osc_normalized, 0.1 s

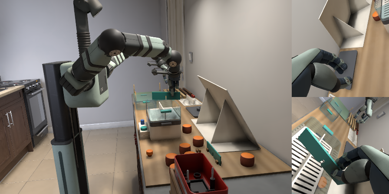R 488 -76 223, 1 1 -100, 5 100 1, 0, tips 13 33 105, 20 46 105, 6 45 106, -9 36 49. L 472 299 218, 0 0 -100, -87 49 0, 16, tips 13 -25 104, 20 -54 105, 5 -53 105, -8 -34 55. Base. Camera 471 -1117 462, -10 97 -23, 99 9 -6

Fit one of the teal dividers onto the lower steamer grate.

[-0.038, 0.083, -0.026, -0.001, -0.004, 0.117, 1.00, 0.000, 0.000, 0.000, 0.000, 0.000, 0.000, 0.000, 0.000, 0.000, 0.000, 0.000, 0.000, 0.000, 0.000, 0.000, 0.000, 0.000, 0.000, 0.59, 0.000, 0.000, 0.000, 0.000, 0.000, 0.000, 0.000, 0.000, 0.000, 0.000, 0.000, 0.000, 0.000, 0.000, 0.000]
